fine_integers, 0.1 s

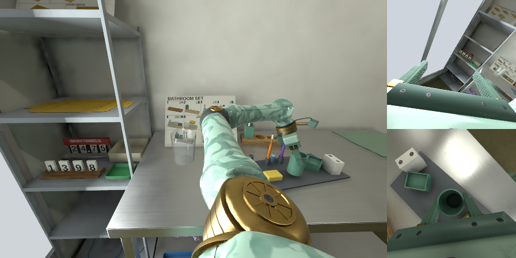R -147 -714 97, -48 7 -87, 14 99 0, 53. L 364 380 193, 74 -66 -12, -62 -74 26, 110. Base. Head -75 23. Camera 117 -90 445, 24 -89 -38, -96 -26 0
-14655,-71427,9742,-1908,-26280,-503,5337,36406,38014,19347,19142,-4471,15356,11000,0,0,0,-13035,3947

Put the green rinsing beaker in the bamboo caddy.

-13664,-69307,12913,-1931,-26294,-507,4313,36414,38046,19332,19141,-4466,15351,11000,4,6,0,-13031,3948
